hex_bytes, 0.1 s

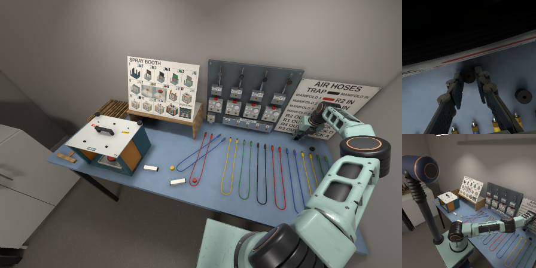R 601 700 590, 7 97 23, 96 0 -27, 24. Base. Head 15 49. Camera 727, 0 75 66, 100 0 0

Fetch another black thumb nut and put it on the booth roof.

7E97EE7DF800800800FF0800800800800800
